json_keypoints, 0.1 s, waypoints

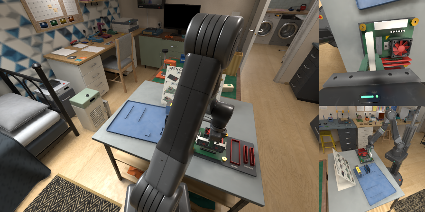R 352 -286 106, 0 0 -100, 91 -41 0, 18. Base. Camera -85 -4 744, 76 -2 -65, -3 -100 0
{"arm": {"points": [351.3, -285.9, 226.3, 334.5, -278.5, 106.2, 368.7, -294.0, 106.4]}, "base": [0.0, 0.0, 0.000]}

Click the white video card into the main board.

{"arm": {"points": [351.0, -286.2, 216.0, 342.0, -281.9, 96.0, 360.2, -290.0, 96.0]}, "base": [0.1, -0.4, 0.000]}
